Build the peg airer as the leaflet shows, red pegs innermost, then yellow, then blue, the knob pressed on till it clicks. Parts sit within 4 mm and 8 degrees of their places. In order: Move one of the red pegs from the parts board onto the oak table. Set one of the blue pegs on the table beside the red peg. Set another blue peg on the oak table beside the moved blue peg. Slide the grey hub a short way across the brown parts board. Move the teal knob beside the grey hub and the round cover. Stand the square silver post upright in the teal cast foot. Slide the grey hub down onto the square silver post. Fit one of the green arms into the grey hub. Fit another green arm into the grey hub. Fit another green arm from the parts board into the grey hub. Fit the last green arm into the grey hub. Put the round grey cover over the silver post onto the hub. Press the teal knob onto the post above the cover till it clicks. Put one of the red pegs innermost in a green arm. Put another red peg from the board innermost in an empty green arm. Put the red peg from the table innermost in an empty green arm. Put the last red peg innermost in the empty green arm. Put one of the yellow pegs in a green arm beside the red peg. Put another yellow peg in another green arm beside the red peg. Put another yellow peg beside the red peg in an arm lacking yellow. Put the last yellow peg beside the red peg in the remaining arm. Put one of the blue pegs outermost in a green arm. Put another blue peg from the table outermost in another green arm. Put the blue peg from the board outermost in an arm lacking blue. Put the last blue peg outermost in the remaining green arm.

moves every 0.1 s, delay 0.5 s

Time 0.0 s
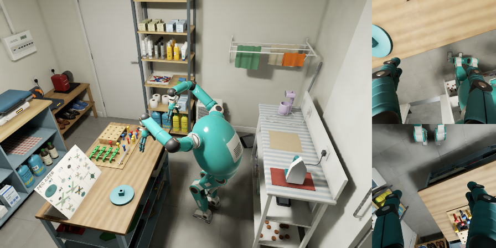C535 R474777676499600500446500416126t500425646i512574647m488574647e516734737 L432778586501600500554500584126t500575645i512426647m488426647e480735532

hold
R500496500e495506501 L500496500
R501488499e488511501 L501488499e497495496
R501480499501500501500e486509499 L501480499501500501500e496489494
R501475499e489502496 L501475500e495484494
R501475499e492498494 L501475500e493483496
R500479500e495497494 L500479500e492483497
R499488501e496501496 L499488501e492486497
R498498501499500499500e495509497 L498498501499500499500e494493499
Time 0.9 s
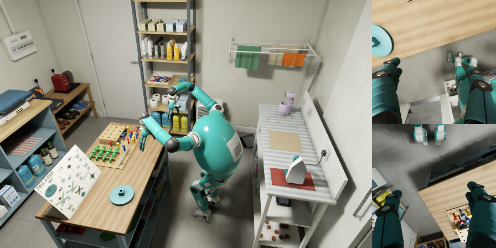C535 R475773676499600500446500416126t500425646i512574647m488574647e513736737 L433774585500600500554500584126t500575645i512426647m488426647e480734531

R498503501e495511499
hold
hold
hold
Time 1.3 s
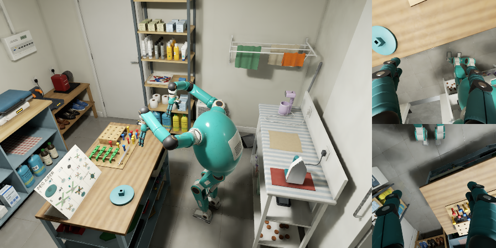C535 R475763676498600501446500416126t500425646i512574647m488574647e510736735 L433764585500600500554500584126t500575645i512426647m488426647e477727529

hold
R500500500 B501503502
B503507506
B506512511
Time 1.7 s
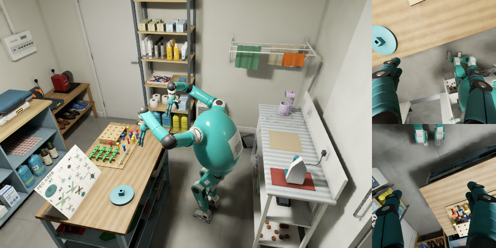C535 R474763676499600500446499416126t500425646i512574647m488574647e508739734 L432764586501600499554500584126t500575645i512426647m488426647e476726529

B508517515
B510522519
B511526522
B513529525
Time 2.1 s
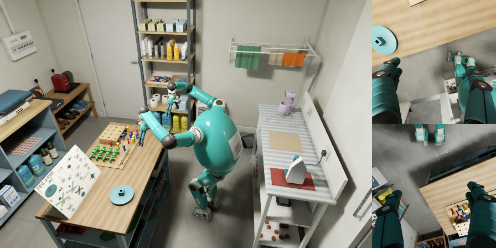C535 R474763676499600500446499416126t500425646i512574647m488574647e508739734 L432764585500600499554500584126t500575645i512426647m488426647e476726529

B514532528
B515535531
B515537532
B516538533
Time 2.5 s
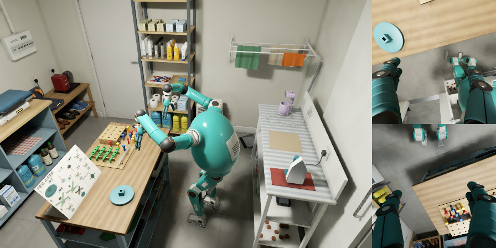C535 R464763667499600500450499413126t500425646i512574647m488574647e497739727 L427764574500600499549500587126t500575645i512426647m488426647e474726521

B516538533
B516537533
B516536531
B515535530
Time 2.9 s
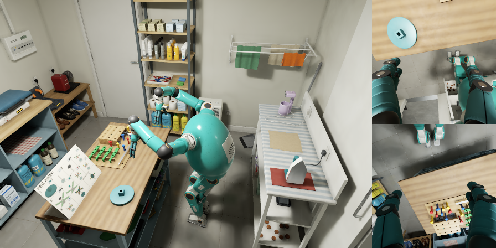C535 R449763650499600500458499409126t500425646i512574647m488574647e477739714 L420764554500600500542500591126t500575645i512426647m488426647e471726506

B514533528
L500500500 B513529526
B511525523
B509522519
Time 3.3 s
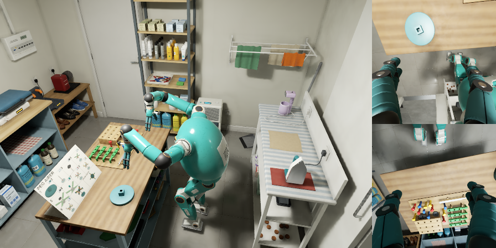C535 R433763629499600500467500406126t500425646i512574647m488574647e455739695 L414764531501600500533500595126t500575645i512426647m488426647e470726488

B508517515
B506512511
B503507506
hold
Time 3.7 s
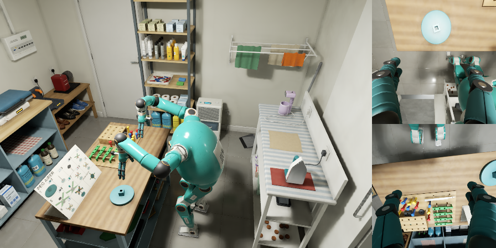C535 R421763610499600500475500403126t500425646i512574647m488574647e437739678 L410764511501600500525500597126t500575645i512426647m488426647e469726473

hold
hold
hold
hold
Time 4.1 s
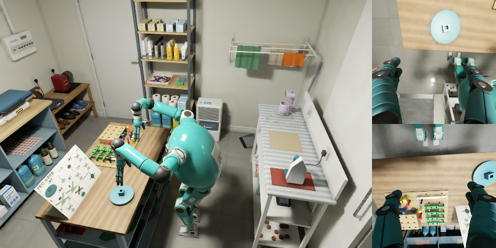C535 R416763600499600500479500402126t500425646i512574647m488574647e428739667 L409764501501600500521500598126t500575645i512426647m488426647e470726464

hold
hold
R496511519501497502500e507497522
R491523537502494504500e516493544
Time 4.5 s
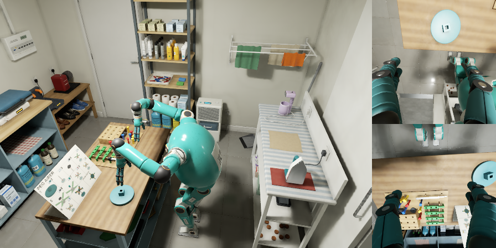C535 R416763601499600500479499402126t500425646i512574647m488574647e428739666 L409764501501600500521500598126t500575645i512426647m488426647e470726463

R490528547502492505500e523490551
R490528547503492505500e525492547
R490527545503492505500e523501542
R490529544503493505500e520513539
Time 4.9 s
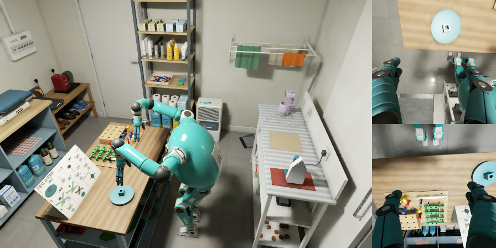C535 R416764601499600500480499402126t500425646i512574647m488574647e428739666 L409764501501600500521500598126t500575645i512426647m488426647e470726463

R490528545502493505500
R490526545502492505500
R490527545503492505500
R490527545503493506500
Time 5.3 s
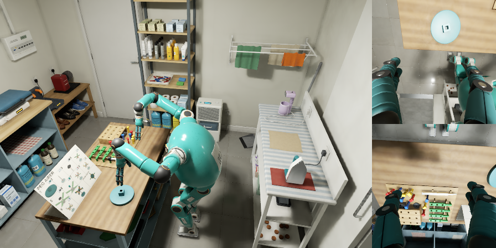C535 R412775621491600504491503400126t500425646i512574647m488574647e436735686 L409764501500600500521500598126t500575645i512426647m488426647e470725463

R490527544503493506500
R490528545503493505500
R490528545503492505500
R490528545503492506500
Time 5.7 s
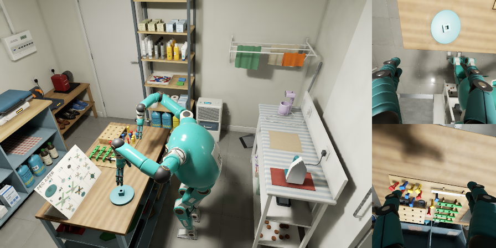C535 R407788640483598505502506400126t500425646i512574647m488574647e446742702 L409764501501600500521500598126t500575645i512426647m488426647e470726463

R490527545503493506500
R490528545502493505500
R490529544502493505500
R491532541503493505500
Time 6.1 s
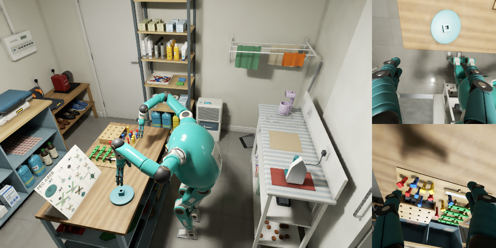C535 R403799659475597507512511401126t500425646i512574647m488574647e458749715 L409764501501600500521500598126t500575645i512426647m488426647e470726463

R494538528502495504500
R497540515501498502500
R499527505
hold
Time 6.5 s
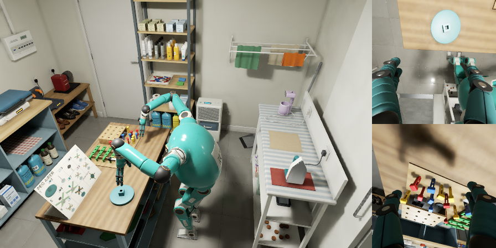C535 R399811679467594508522516404126t500425646i512574647m488574647e472754723 L409764501501600500521500598126t500575645i512426647m488426647e470726463

hold
hold
hold
hold
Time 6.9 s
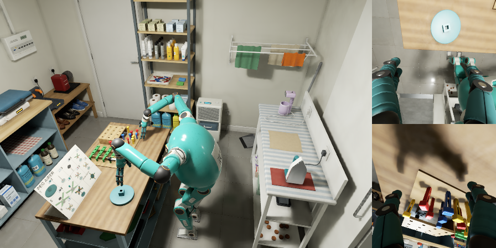C535 R396827689463592508527519406126t500425646i512574647m488574647e479759726 L409764501501600500521500598126t500575645i512426647m488426647e470726463

hold
R500483500
R500466500
R500458500
R500462500
R499477500
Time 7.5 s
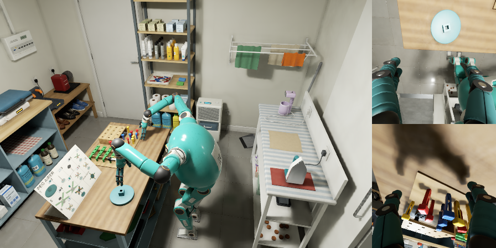C535 R396828689462592508527519406126t500425646i512574647m488574647e479759726 L409764501501600500521500598126t500575645i512426647m488426647e470726463

R499492500
hold
hold
hold
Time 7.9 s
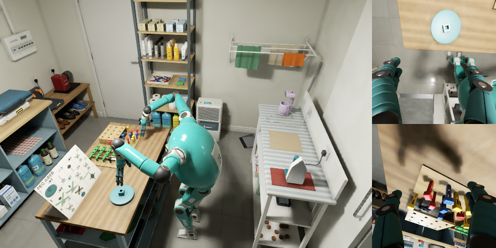C535 R396816689462592508527519406126t500425646i512574647m488574647e480755726 L409764501501600500521500598126t500575645i512426647m488426647e470726463

R500500499500500501500
R497499497499501502500e499495499
R494497494498502503500
R491495491496503505500
